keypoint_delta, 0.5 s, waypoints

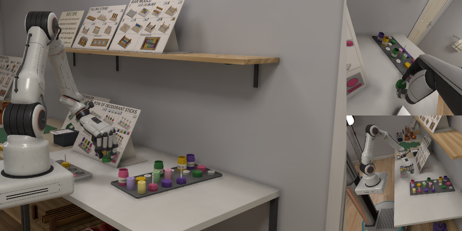R -292 526 1813, 9 99 7, 89 -5 -45, 19, tips 21 38 176, 21 94 178, 10 64 89, -14 61 79, -31 60 72. Base. Camera 626, 0 19 98, 100 -1 0

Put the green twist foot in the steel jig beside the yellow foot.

R378516519510499492485501508t501512498i502488497m500500500r500500500l501500500 B500500500
